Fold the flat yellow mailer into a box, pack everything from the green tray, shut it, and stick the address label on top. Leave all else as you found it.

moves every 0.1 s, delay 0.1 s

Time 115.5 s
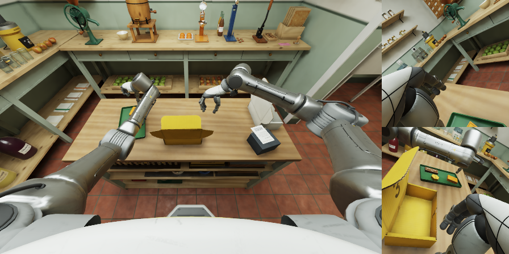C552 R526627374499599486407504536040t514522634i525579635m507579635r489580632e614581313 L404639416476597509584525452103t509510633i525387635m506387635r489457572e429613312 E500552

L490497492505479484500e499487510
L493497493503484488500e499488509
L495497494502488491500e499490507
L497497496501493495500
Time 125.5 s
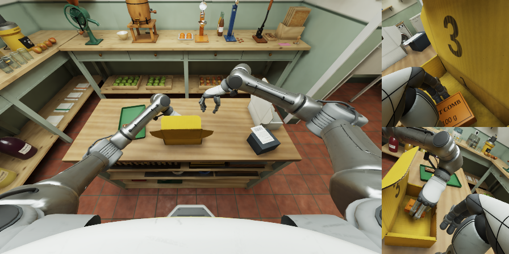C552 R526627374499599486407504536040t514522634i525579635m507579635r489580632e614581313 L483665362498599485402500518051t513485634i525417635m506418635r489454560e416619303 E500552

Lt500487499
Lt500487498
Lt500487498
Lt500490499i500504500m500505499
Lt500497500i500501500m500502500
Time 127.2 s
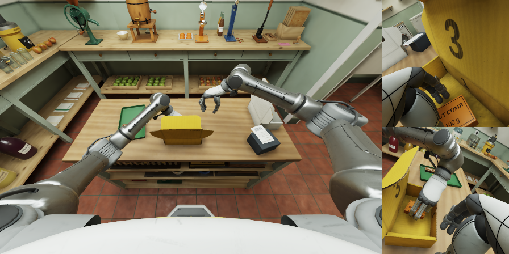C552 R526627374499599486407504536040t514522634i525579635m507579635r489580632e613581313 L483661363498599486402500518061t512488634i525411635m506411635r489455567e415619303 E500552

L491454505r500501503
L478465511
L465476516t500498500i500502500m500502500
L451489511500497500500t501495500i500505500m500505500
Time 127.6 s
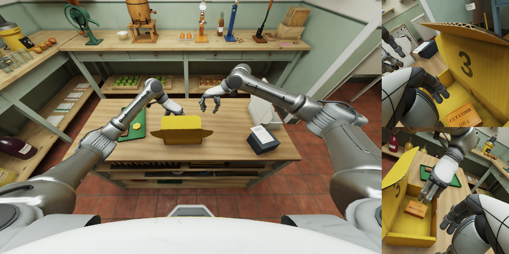C552 R526627374499599486407504536040t514522634i525579635m507579635r489580632e613581314 L477644367497599486402500518061t512488634i525411635m506411635r489457571e411612308 E500552

L443499503500494500500
L439504498500493500500t500499500i500501500m500501500
L439504497500493500500t500495499i500503499m500503499r500500499
L440504498499493500500t500499500i500501500m500501500r500500501
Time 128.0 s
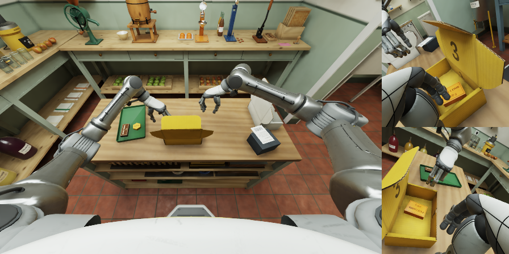C552 R526627374499599486407504536040t514522634i525579635m507579635r489580632e614581314 L453643369499599486400500510053t513484634i525415635m506415636r489457571e398609303 E500552

L441504499499492501500t500498500m500502500r501500500e476496484
L440504499500492501500t500501500m500499500r500500501e478495485
L440504498500493501500
L440503498500493500500
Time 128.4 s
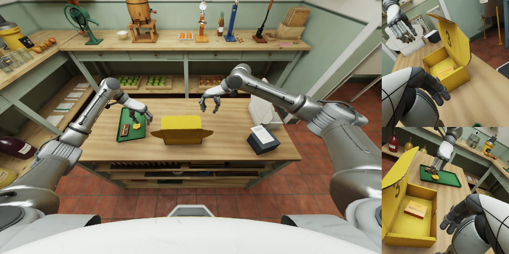C552 R526627374499599486407504536040t514522634i525579635m507579635r489580632e614581313 L428646368501599486400500499050t513482634i525416635m506416635r489457571e386608295 E500552

L440503497500493500500
L441503498500493501500
L445503498500493501500
L466502499
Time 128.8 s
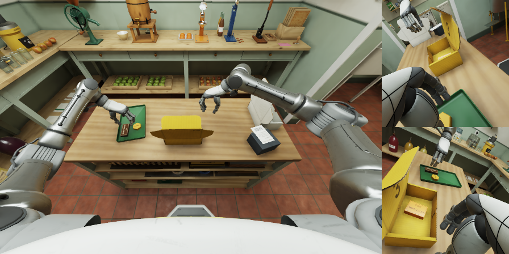C552 R526627374499599486407504536040t514522634i525579635m507579635r489580632e614581314 L403647368502599485401501488050t513483634i525416635m506416635r489457572e378603290 E500552

L488500499
hold
hold
hold
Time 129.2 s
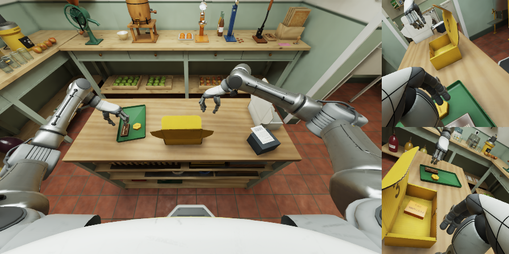C552 R526627374499599486407504536040t514522634i525579635m507579635r489580632e614581314 L396648368503599486401500486050t513483634i525416635m506416635r489457572e376601289 E500552

hold
L502499499
hold
hold
hold
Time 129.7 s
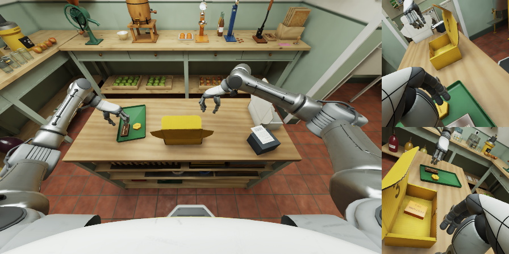C552 R526627374499599486407504536040t514522634i525579635m507579635r489580632e614581314 L397648368502599486401500486050t513483634i525416635m506416635r489457572e376601289 E500552

L502509500
L502520501500499500500
L502526501
L501525501
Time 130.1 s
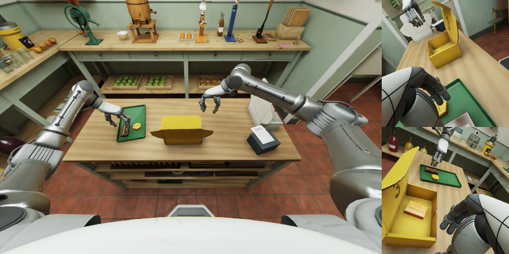C552 R526627375499599486407504536040t514522634i525579635m507579635r489580632e614581314 L397652369503599485401501486050t513483634i525416635m506416635r489457572e377603289 E500552

L501521500
L501518499
L500516499
L501515499
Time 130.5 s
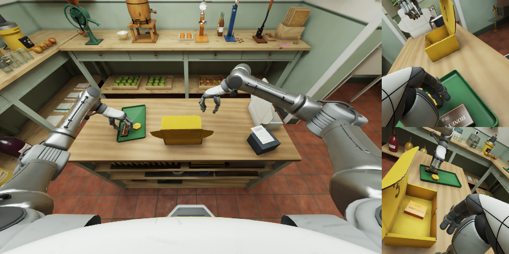C552 R526627374499599486407504536040t514522634i525579635m507579635r489580632e614581314 L397662369503599485401501485050t513483634i525416635m506416635r489457572e380606290 E500552

L501509499
hold
hold
Lt500498500i500502500m500501500
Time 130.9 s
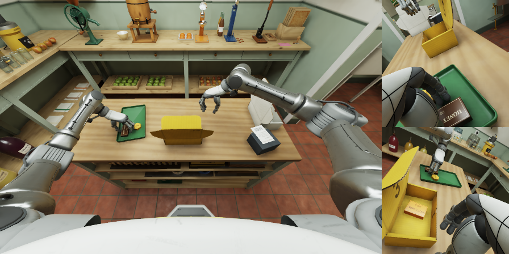C552 R526627374499599486407504536040t514522634i525579635m507579635r489580632e614581314 L397667369503599485401500485050t513483634i525416635m506416635r489457572e382607291 E500552

Lt501495500i500505500m500505500
Li500505500
Lt501496500i500505500m500504500
Lt501497500i500505500m500504500
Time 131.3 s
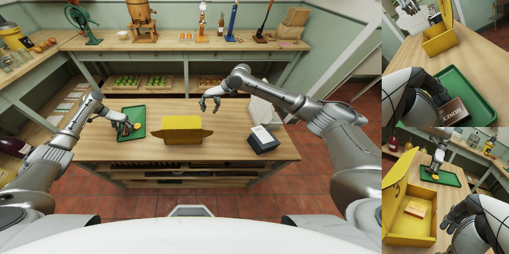C552 R526627374499599486407504536040t514522634i525579635m507579635r489580632e614581314 L397667369502599486401500485043t514480634i525420635m506420635r489457572e382607291 E500552

Lt501497500i500505500m500504500
Lt500501500i500500499m500504500
Lt500500501i500502500m501500500
Lt500495499i500503499m500501499r500500499
Lt501489498i500506499m500502499r500500497
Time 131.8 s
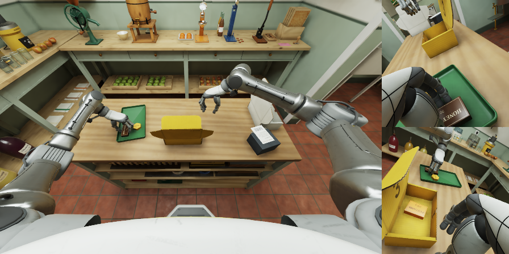C552 R526627374499599486407504536040t514522634i525579635m507579635r489580632e614581314 L397667369502599486401500485040t514480634i526423635m507423635r489457572e382607291 E500552

Lt501487498i499506499m500505499
L500498498t501489498i499506499r500500497
L498498498t501489498i499507499m500505499r500500497
Lt501489498r500500497
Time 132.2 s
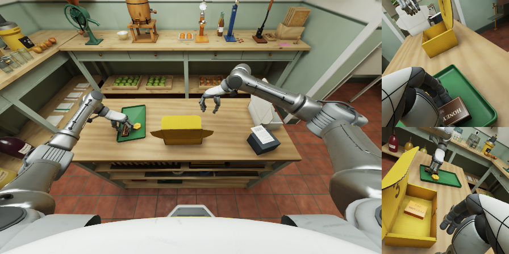C552 R526627374499599486407504536040t514522634i525579635m507579635r489580632e614581314 L397667369502599486401500485037t514477634i526424635m507424635r489457569e382607291 E500552

Lt501489498r500500497
Lt501489498r500499497
Lt501489498r500499497
L501498499t501489498r500499497
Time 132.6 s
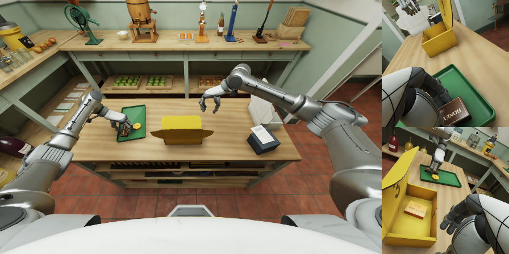C552 R526627374499599486407504536040t514522634i525579635m507579635r489580632e614581314 L396667369502599486401500485037t514477634i526424636m507424635r489456565e382607291 E500552

L501493499t501489498r500499497
L501485499t501489498
L501472498t501489498r500499499
L505462498t500489498r500499499
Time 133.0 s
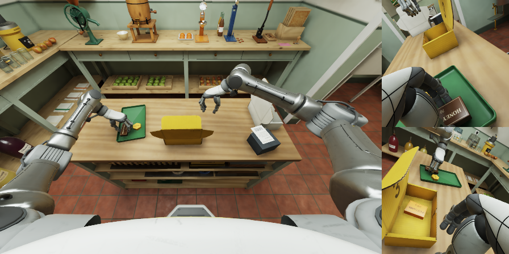C552 R526627374499599486407504536040t514522634i525579635m507579635r489580632e614581313 L396664369502599486401500485037t514477634i526424636m507424635r489455561e381606290 E500552

L526468499500503500500t500489498
L548481499500506500500t500489498
L561489500500507500500t500489498
L562490500500507500500t500489498
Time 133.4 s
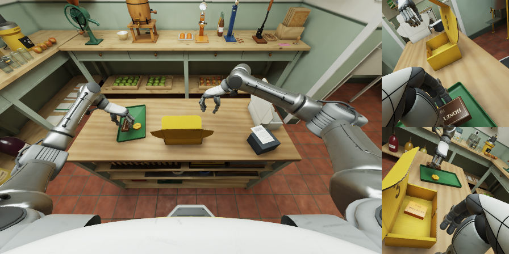C552 R526627375499599486407504536040t514522634i525579635m507579635r489580632e614581314 L407652369501599486401500489037t514477634i526424636m507424635r489454560e380605290 E500552

L562490499500508500500t500489498
L562489498500508499500t500489498
L561489499500507499500t500489498
L561489499500507499500t500489498
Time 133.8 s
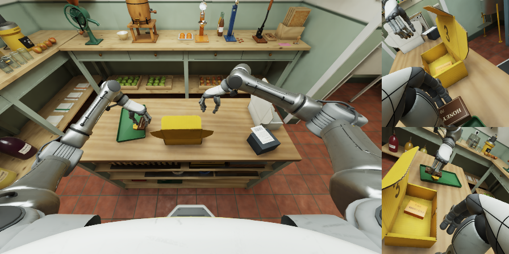C552 R526627374499599486407504536040t514522634i525579635m507579635r489580632e614581314 L432649369499599486400499501037t514477634i526424636m507424635r489454560e388609296 E500552

L561489499500507499500t500489498
L561490498500508500500t500489498
L561490498500508500500t500489498
L558490497500507499500t500489498
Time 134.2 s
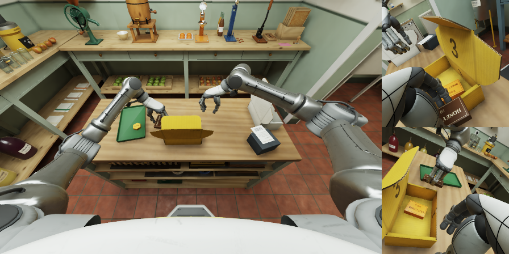C552 R526627374499599486407504536040t514522634i525579635m507579635r489580632e614581314 L458645369498599485401500511037t514477634i526424636m507424635r489454560e400610304 E500552

L548498489t500489498
L536508481t500489498
L524517479t500489498
L517522482t500489498
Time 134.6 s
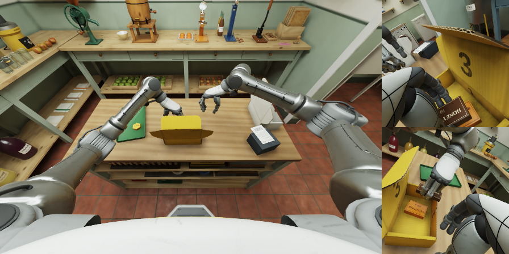C552 R525627374499599486407504536040t514522634i525579635m507579635r489580632e613581313 L478645365497599485402500518037t514477634i526424636m507424635r489454560e411612307 E500552

L509530488t500489498
L503534494t500489498
L499529497t500489498
L499518498t500489498
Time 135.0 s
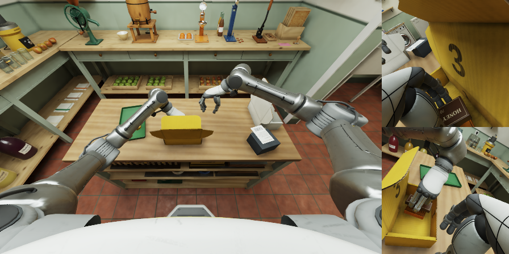C552 R526627374499599486407504536040t514522634i525579635m507579635r489580632e614581314 L484655360498599485402500518037t514477634i526424636m507424635r489454560e413618303 E500552

L499507499501500500500t500489498
L499501499t500489498
Lt500489498
Lt500489498
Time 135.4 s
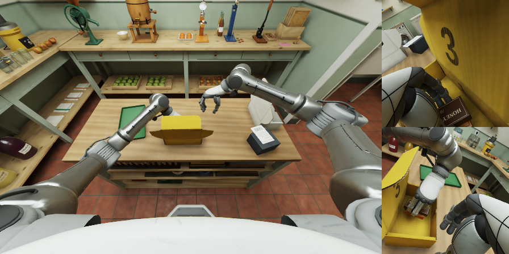C552 R526627374499599486407504536040t514522634i525579635m507579635r489580632e614581314 L483662360498599486402500518037t514477634i526424636m507424635r489454560e414620302 E500552

Lt500489498
Lt500489498
Lt500489498
L499498499t500489498
Lt500489498
L499499499t500489498
Lt500489498
Lt500489498
Lt500495499i500504499m500502499
Lt500499500i500501500m500501500
